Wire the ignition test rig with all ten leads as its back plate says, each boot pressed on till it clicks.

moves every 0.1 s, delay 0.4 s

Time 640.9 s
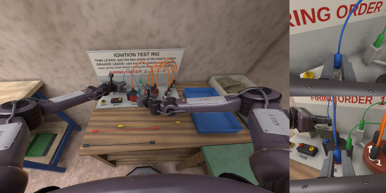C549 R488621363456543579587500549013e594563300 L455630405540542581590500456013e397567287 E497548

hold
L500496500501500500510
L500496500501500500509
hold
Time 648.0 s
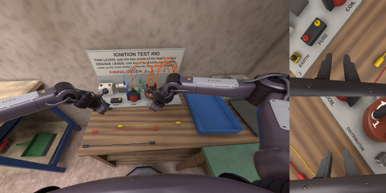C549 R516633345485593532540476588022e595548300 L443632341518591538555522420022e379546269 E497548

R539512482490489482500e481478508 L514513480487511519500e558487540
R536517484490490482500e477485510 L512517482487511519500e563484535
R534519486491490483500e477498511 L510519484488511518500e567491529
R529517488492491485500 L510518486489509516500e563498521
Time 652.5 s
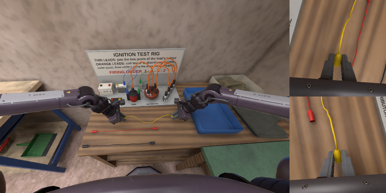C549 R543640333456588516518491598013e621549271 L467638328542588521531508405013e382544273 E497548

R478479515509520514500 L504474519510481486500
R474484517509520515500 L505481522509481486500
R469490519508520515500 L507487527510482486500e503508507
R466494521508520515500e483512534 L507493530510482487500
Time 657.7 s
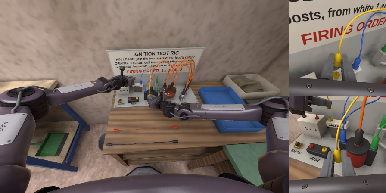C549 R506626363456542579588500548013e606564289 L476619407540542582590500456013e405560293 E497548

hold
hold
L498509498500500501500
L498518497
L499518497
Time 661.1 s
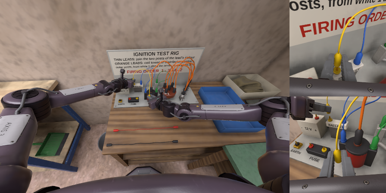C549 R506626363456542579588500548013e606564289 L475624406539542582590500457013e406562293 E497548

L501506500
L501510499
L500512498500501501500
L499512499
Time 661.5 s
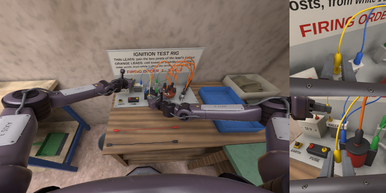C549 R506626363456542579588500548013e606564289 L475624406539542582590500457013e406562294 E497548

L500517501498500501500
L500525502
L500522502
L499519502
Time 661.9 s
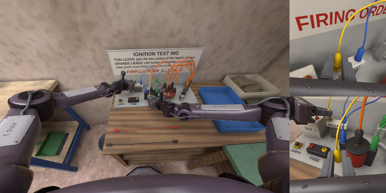C549 R506626363456542579588500548013e606565290 L476628407540542582590501456013e407565295 E497548

L499507500
L498498499498499501500
L499495499
L499495499500500500500
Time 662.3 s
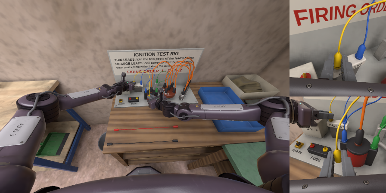C548 R506626364456542579588500548013e606565292 L476630408540541582590500456013e410567297 E497548

hold
hold
hold
hold
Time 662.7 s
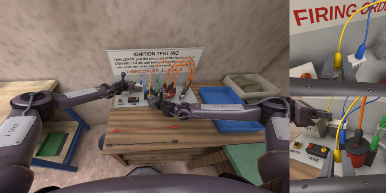C549 R506626363456543579588500548013e606564289 L476630406540543581590500456013e407565294 E497548

hold
L499495499501500500510
L499495499501500500509
hold
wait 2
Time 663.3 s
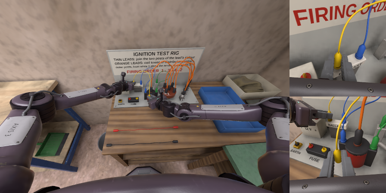C549 R506626362456542579588500548013e606564289 L476630405540543581590500456013e407565293 E497548

hold
L499503497
L497500492
R498500500 L492497484
R494501501 L484494472
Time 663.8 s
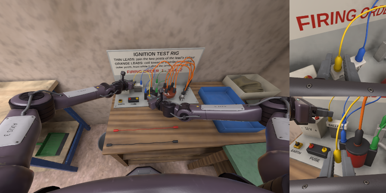C549 R506626363456542579588500548013e606564289 L475628406540542582590500456022e407565294 E497548

R488502503 L477493461e467489479
R481504506 L470493454e462488471
R477507508 L466495449e461489465
R475508509 L465495447
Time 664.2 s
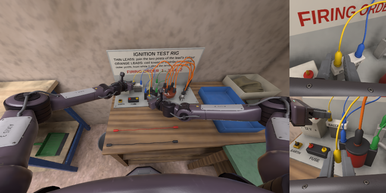C549 R505626363456542579588500548013e605565290 L473628401540542581590500456022e400563290 E497548

R476508510 L466496449
R477507513 L470496456
R480507516 L475497467
R483506520 L481498481
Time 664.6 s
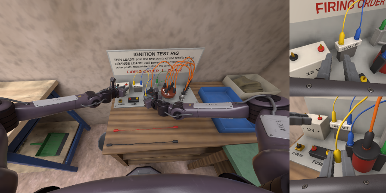C549 R497629367456543579588500548013e597568296 L460626381539542582590500456022e383558274 E497548

R487505522 L487499492
R492504516 L493500497
R496502508 L496500499
R499500502
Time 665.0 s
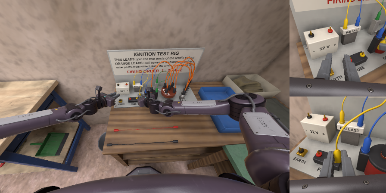C549 R487633374456542579588500548013e587572302 L447624364539542582590500456022e374556258 E497548

hold
hold
L501499499
hold
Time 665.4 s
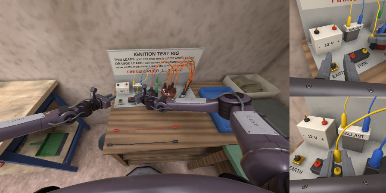C549 R483634380456542579588500548013e583573303 L444624363540542581590500456022e373556256 E497548

hold
L502499499
hold
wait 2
R500510496500500501500
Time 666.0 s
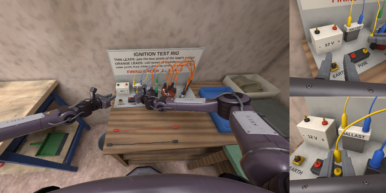C549 R483634380456542579588500548013e583573303 L444624363540542581590500456022e373556256 E497548

R498519494e491507501
R499518495
R500512498 L501499499
R500512498500499500500
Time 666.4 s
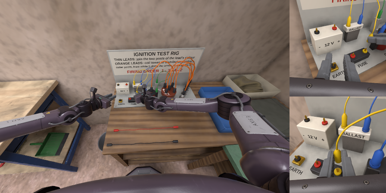C549 R483636380456542579588500548013e582574303 L444624363540542581590500456022e373556256 E497548

R501513500499499500500
R500519500498500499500
R499523501497500498500
R499523501
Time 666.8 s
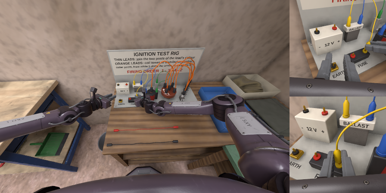C549 R482643379456542579587500549013e579577303 L444624363540542581590500456022e373556256 E497548

R499518501497499498500
R500508500498499498500
R501499498499499499500
R501497498
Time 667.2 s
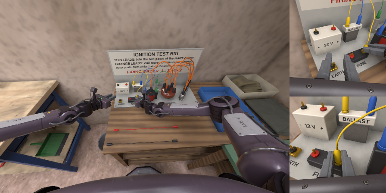C548 R482646381456541580588501548013e577579305 L444624364540542582590501456022e373556259 E497548

R500496498
hold
hold
R500496498500500501510
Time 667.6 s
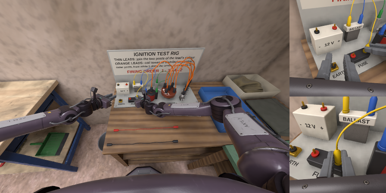C549 R483645378455542579587500549013e579577302 L444624363540543581590500456022e373556256 E497548

R500496498500500501509
hold
hold
hold
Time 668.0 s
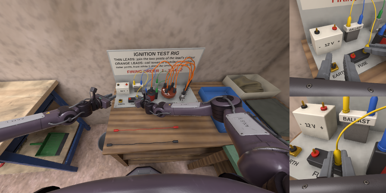C549 R483645378456542579587500549013e579577302 L444624363540542581590500456022e373556256 E497548

hold
R503502499
R505500495
R508495488500500499500
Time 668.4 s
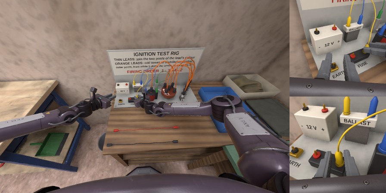C549 R482644378455542579587501549022e579577303 L444624363540542581590500456022e373556256 E497548

R513486478498498496500
R517479470496495492500 L502499498500500501500
R520475467493492487500 L502500494498501503500
R523476467491489484500e526468493 L504502490496504507500
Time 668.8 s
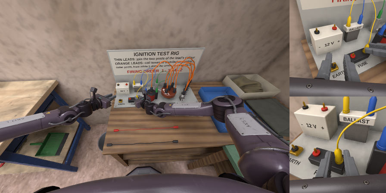C549 R484644376456543579587500549022e582577302 L444624363540542581590500456022e373556256 E497548

R527486470490489482500 L505504485493507512500
R530497474489489481500 L506507478489510516500
R531502476489489481500 L506508475487511518500
R532504476490489481500 L507508474487511519500
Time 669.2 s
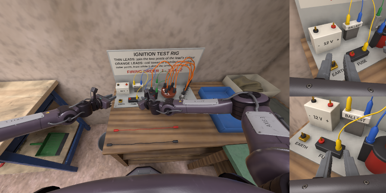C549 R492634363456557569580490559022e595565299 L445625361540547579588504454022e373555256 E497548

R533504476490489481500 L506508473487512520500e509484520
R534504476489489481500 L506508473487512520500e513482526
R534503476489489481500 L505508473487511520500e517482530
R534503476489489481500 L504508473486511520500
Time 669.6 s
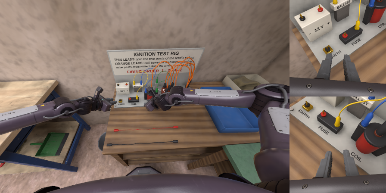C549 R505634352465578552565479574022e600556297 L447629351536570562577516438022e373550257 E497548

R533503476489489481500 L504506473486512520500
R533503476489489481500 L504506473487512519500
R534502476490489481500 L504506473487511519500
R533502476490489481500e488482507 L504506474487511520500
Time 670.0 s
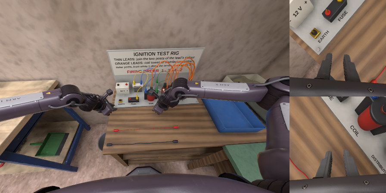C549 R520635342482592535544476586022e600549297 L449632339521589541558522422022e379542268 E497548

R532506477489489481500e481476510 L503509475487512520500
R530511479490489481500e475477512 L502513476487512520500
R527516481490489482500e468483514 L501517478487511519500
R526519483490490482500e467493515 L501520479487511518500e554503529
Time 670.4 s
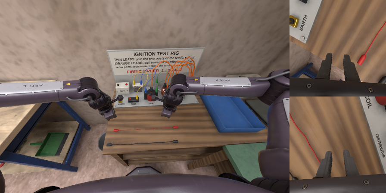C549 R534636332504598519523481596022e597543298 L451635328498598520537520409022e392536283 E497548

R523518485492491484500e471504514 L501519482489510517500e555500523
R518515487493492487500 L501515486491508514500e549499516
R511509491495495492500 L501509491495505508500e533499508
R504504495 L500503495498502504500e516497503
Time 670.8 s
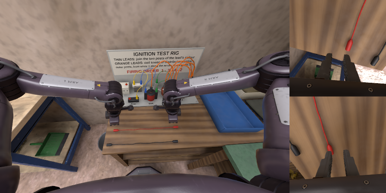C549 R546643324529595507502492600022e585536304 L451642318471596503515508401022e413535297 E497548

R500500497500500499500 Le507498501
hold
hold
R500500500
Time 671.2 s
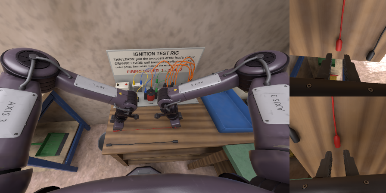C549 R552648320541591503494500600022e578538306 L451647314457590498506500400022e428534301 E497548

hold
L500500499
R500504499 L499505499
R500512499 L497514499
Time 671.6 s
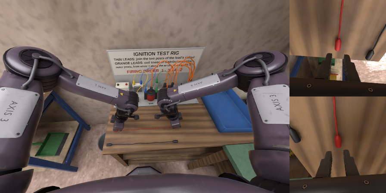C549 R552648320541591503494500600022e578538307 L451647314457590498507500400022e429534301 E497548

R500517500500500499500 L497520499
R500519500 L498521500500500499500
R499517500 L498518499
R499512499 L499513499
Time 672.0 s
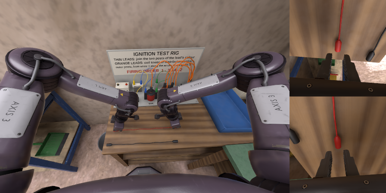C549 R552650320541591503494500600022e577540307 L451650314457590497507500400022e429536302 E497548

R500507498 L500508499
L500503499
R500501499
hold
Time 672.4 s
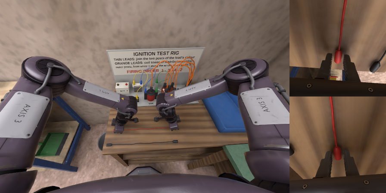C549 R552658320542591502494500600022e575545308 L450658314458591497507500400022e431542302 E497548

R500501499500500500478 L500501498500500500478
hold
hold
hold
hold
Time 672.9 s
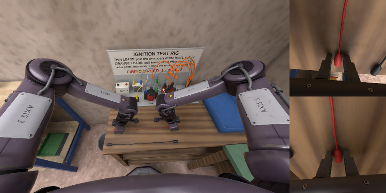C549 R552658321542591503494500600022e575545309 L450658314458591498507500400022e431542303 E497548

L499501500
hold
hold
hold
hold
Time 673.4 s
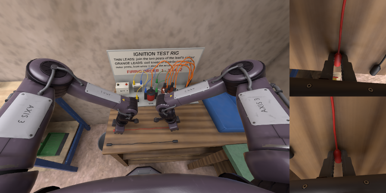C549 R552658321542591503494500600013e575546309 L450658314458591497506500400013e431542303 E497548

R499498500500500504500 L500498500500499496500
R498495500500500510500 L501495500501499490500
R496490499499500517500 L504491499501500483500e453496487
R493486497498500522500e557499472 L507487498501501478500e435503478
R490486497499500525500e562512464 L508487498502500475500e432508469
R489488498499500526500e554513461 L510488500502499474500e443507466
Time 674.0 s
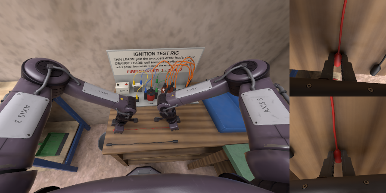C549 R552658320536593502494500600013e580544307 L450658314464593497507500400013e425540301 E497548

R488489500499500526500 L512488502502499474500
R487487502500502525500 L512486505503499475500
R483484506502506523500 L509482513505495478500
R479482510504511520500 L507479523506490480500
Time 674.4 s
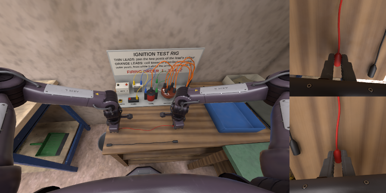C549 R548653320500600500494500600013e605546292 L454653314500600500507500400013e398542289 E497548

R476480514507515517500 L505475532508485483500
R475478518508519515500 L503472539509482485500
R475477519508520515500 L502471541509482486500
R475477519508520515500 L501470541509481486500
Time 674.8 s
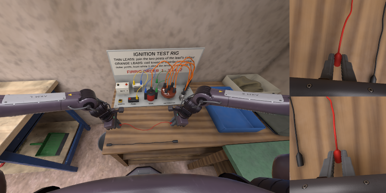C549 R540646323466594505503496600013e617549278 L459645321533594509516504401013e382545274 E497548

R475476519508520515500 L501470541510481486500
R475476520509520515500 L501471542510481486500e498502497
R473480519509520515500 L499475546509482487500
R470485519508519514500 L497480552509483487500
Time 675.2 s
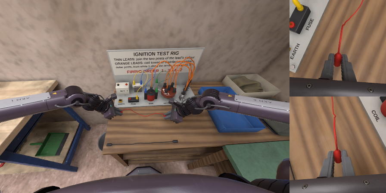C549 R529636331450582528534489593013e621552272 L460632339547582532544510411013e377547266 E497548

R466490520508518513500 L495487557509483487500
R464492520508518513500 L493491561509483487500
R464494519508517513500e471521534 L492493562509483488500
R465495519507516512500 L493494560508484489500e523514529
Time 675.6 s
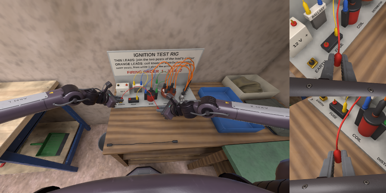C549 R517629341446565553563489577013e619556275 L459623360550565557569510428013e378551267 E497548

R469497520506513510500 L498496553506488491500
R474499522504509507500 L504498545505492494500
R481503522502505503500 L509502533503495497500
R486504520 L512504523
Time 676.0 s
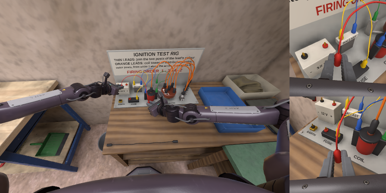C549 R501625350452548573582496556013e608563288 L456618388544548576586503449013e385556277 E497548

R492502513 L509503513
R497501505 L505501505
hold
hold
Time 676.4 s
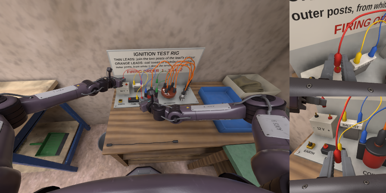C549 R492626360456543579587500548013e597568296 L458619404540542582590499456013e395560286 E497548

hold
hold
hold
hold
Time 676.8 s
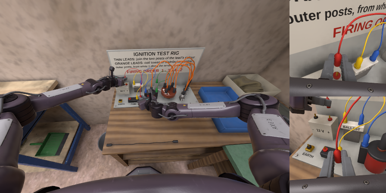C549 R491626361456543579587500549013e596569297 L459619406540542582590500456013e397561287 E497548

R500499499 L500509497500500501500
L500517496
L500517497
L500512498
L501511498
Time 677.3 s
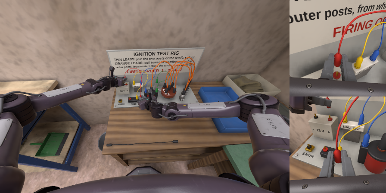C549 R491626361456543579587500549013e596569297 L459620406540542581590500456013e397561287 E497548

L501512499499500500500
L500518501498499501500
L501522503498499502500
L501521503
